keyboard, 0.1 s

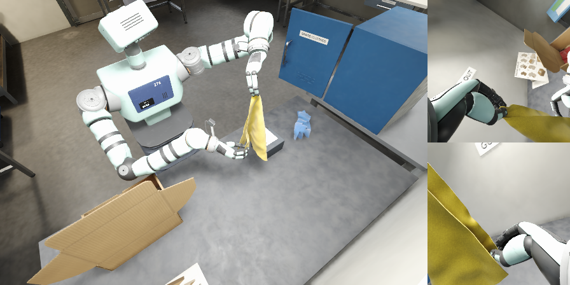R 73 676 484, 86 34 37, 40 0 -92, 0, tips 13 36 103, 18 47 104, 4 45 104. L 96 441 526, 13 91 -39, 30 34 89, 0, tips 12 -35 103, 17 -45 105, 4 -46 104. Base. Camera 925, -6 79 61, 100 7 0

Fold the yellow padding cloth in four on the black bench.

R> a1 L> f1
